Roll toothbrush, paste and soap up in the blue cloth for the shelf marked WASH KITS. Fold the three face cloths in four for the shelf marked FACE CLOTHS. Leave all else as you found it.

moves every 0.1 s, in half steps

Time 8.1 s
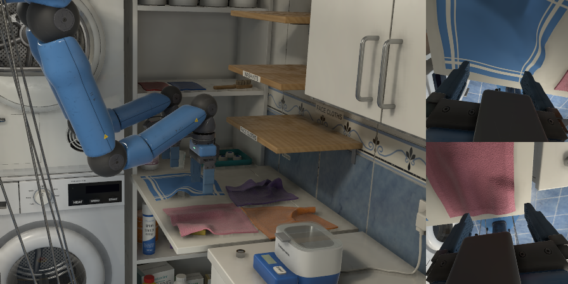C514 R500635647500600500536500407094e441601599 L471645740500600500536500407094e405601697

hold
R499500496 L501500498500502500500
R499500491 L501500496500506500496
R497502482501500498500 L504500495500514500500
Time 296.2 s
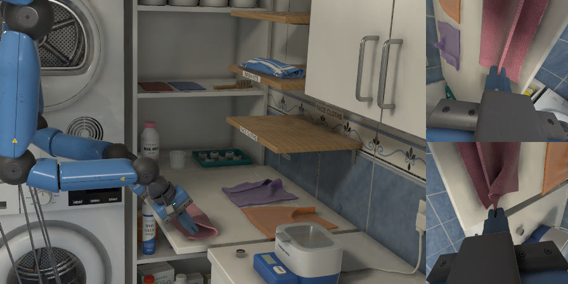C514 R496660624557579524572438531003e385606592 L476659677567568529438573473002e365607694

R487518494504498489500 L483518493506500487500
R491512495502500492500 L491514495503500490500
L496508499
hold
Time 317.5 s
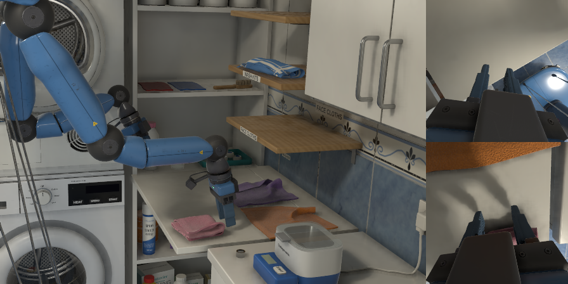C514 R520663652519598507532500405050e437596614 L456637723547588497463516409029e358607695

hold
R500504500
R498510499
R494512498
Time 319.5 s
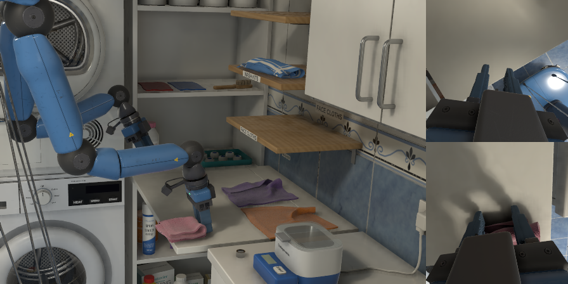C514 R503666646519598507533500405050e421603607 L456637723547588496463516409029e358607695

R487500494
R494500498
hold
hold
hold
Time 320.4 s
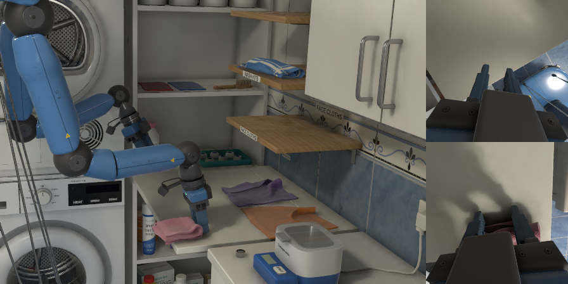C514 R501666645519598507533500405050e418604605 L456637723547588497463516409029e358607695

R491500495
R492498498
R494498498
R494500498
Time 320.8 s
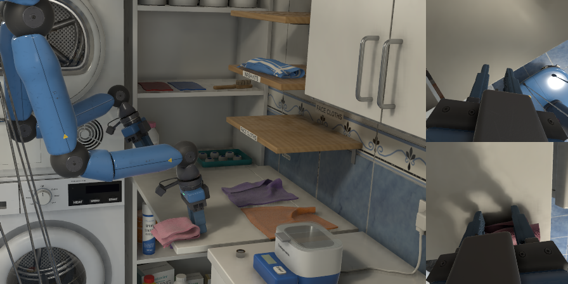C514 R499666644519598507533500405050e417604605 L456637723547588497463516409029e358607695

hold
hold
hold
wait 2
R508490502
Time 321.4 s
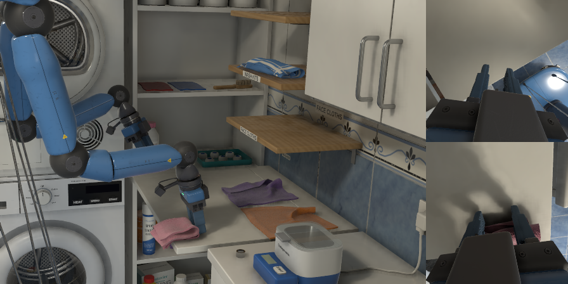C514 R499666644519598507533500405050e416605605 L456637723547588497463516409029e358607695

R515476505
R513458504499494497500
R508446502498488493500
R496440499497482491500
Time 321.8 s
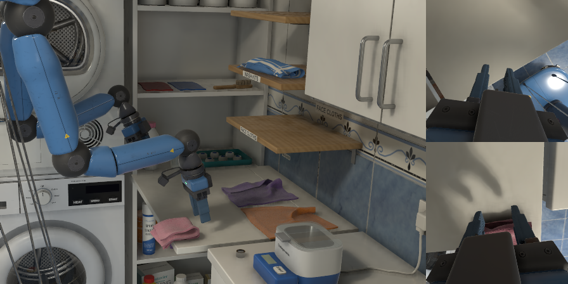C514 R501656645522597507538498408050e417604605 L456637724547588496463516409029e358607695

R487442494495476488500
R482464490492476485500
R480488490490478484500
R478496491489480482500
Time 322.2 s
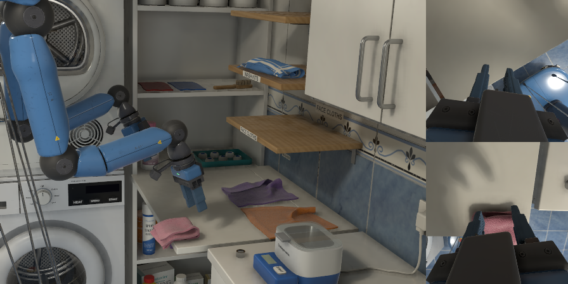C514 R497650643532595506553487416050e411606602 L456637723547588497463516409029e358607695

R476498490489480482500
R472498489489480482500
R469498486489480482500
R464496487489478482500
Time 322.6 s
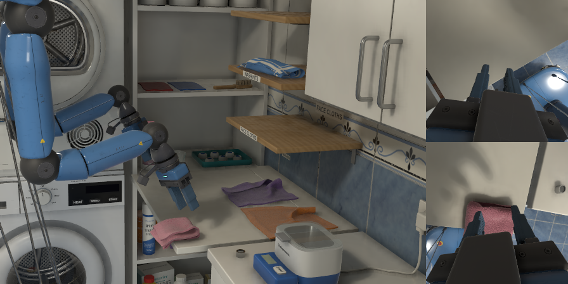C514 R491649641544590503563472427050e400607597 L456637724547588496463516409029e358607695

R464496487489478482500
R464498487489480482500
R464498489489480482500
R464498489489480482500
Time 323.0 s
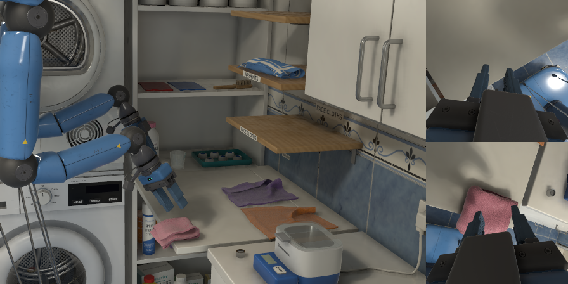C514 R484648638554584503568459439050e388606588 L456637723547588496463516409029e358607695

R464498489489480482500
R468498490489480482500
R469498490489480482500
R471498493489480482500
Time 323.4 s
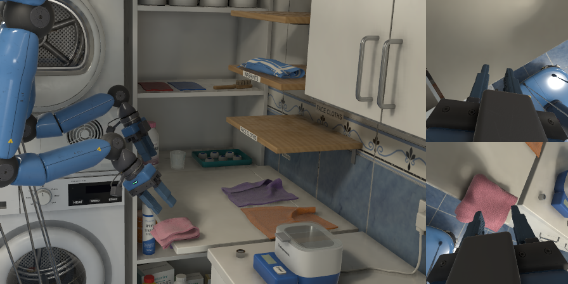C514 R476648636564576505570445454050e380604579 L456637723547588496463516409029e358607695

R473498493488482479500
R475500492486484479500
R477506493486486479500
R478512495484488478500
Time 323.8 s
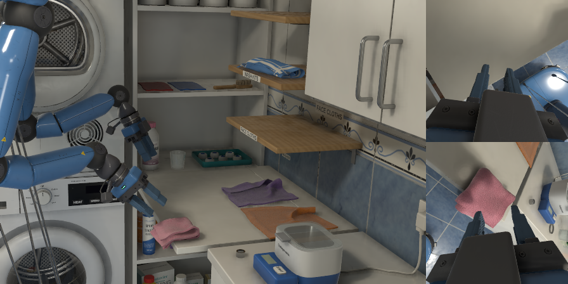C514 R470648634576565506563428472050e376600569 L456637723547588496463516409029e358607695

R478516495483488480500
R478518495484488478500
R478522495484488478500
R480526498484488478500
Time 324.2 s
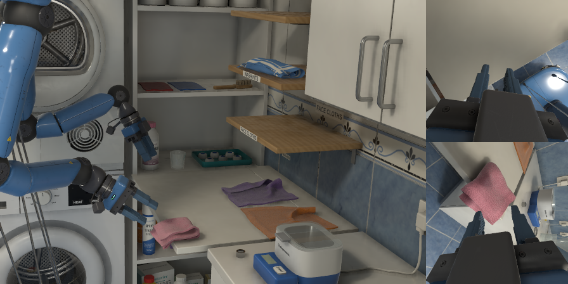C514 R465653634585552506552416487050e380599562 L456637723547588497463516409029e358607695

R482526498485488481500
R482526498485488481500
R484524499487490481500
R490518499490492486500
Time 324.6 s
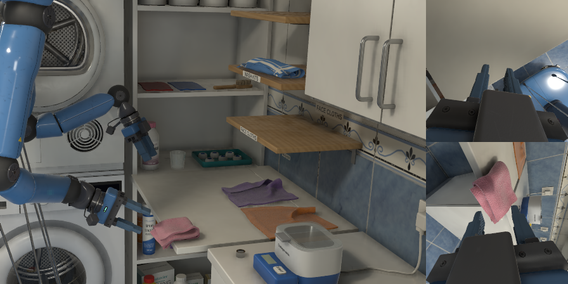C514 R461658633591540509540408501050e386599560 L456637723547588497463516409029e358607695

R494512500494494492500
R496506501497498497500
hold
R500500500500500500500
hold
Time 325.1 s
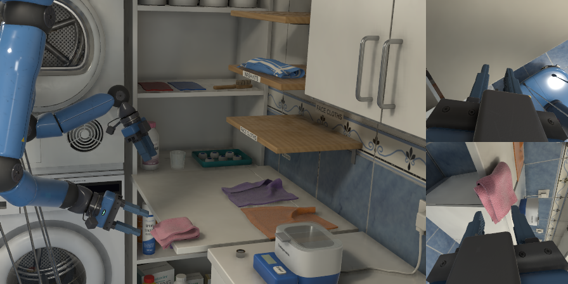C514 R461659633592538509538407504050e388599560 L456637723547588497463516409029e358607695

R500502500500500500503
R500506500501500498500
R502512501500500494511
R504522499501500490500
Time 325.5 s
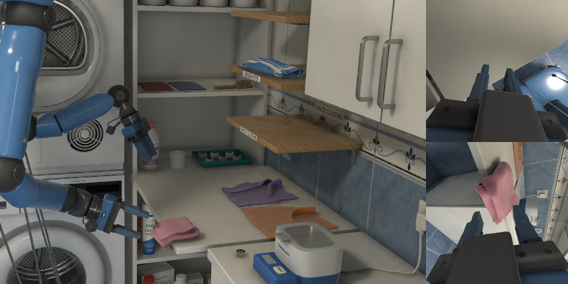C514 R461661633593535510535406503061e389600561 L456637723547588497463516409029e358607695

R508528500502500488515
R512524502502500486500
R514518502502500486500
R518514504501500490500
